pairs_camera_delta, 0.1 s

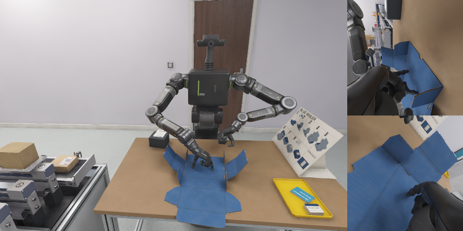R 173 309 1129, 1 97 23, 98 4 -19, 72, tips 15 -13 123, 15 103 124, 6 44 74, -10 40 66, -22 39 60. L 318 199 1191, -13 89 -43, 98 5 -18, 6, tips 16 -19 107, 21 -36 76, 6 -44 74, -10 -41 66, -21 -39 60. Base. Camera 727, -3 -93 -37

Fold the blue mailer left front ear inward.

R: position x=-3 y=+11 z=+8 rotation rx=+0.7 ry=-0.4 rz=+0.5 grip=-15 thumb thumb_x=+2 thumb_y=+12 thumb_z=+3 index index_x=+2 index_y=-12 index_z=+3 middle middle_x=+0 middle_y=+0 middle_z=+0 ring ring_x=+0 ring_y=-1 ring_z=+0 little little_x=+1 little_y=+0 little_z=-1 | L: position x=-1 y=+11 z=-2 rotation rx=-2.3 ry=+0.0 rz=+0.3 grip=+3 thumb thumb_x=+1 thumb_y=-5 thumb_z=+0 index index_x=-2 index_y=-15 index_z=+32 middle middle_x=+0 middle_y=+0 middle_z=-1 ring ring_x=+0 ring_y=+0 ring_z=-1 little little_x=+0 little_y=+0 little_z=-1 | base forward=+0 left=+0 turn_left=+0.0
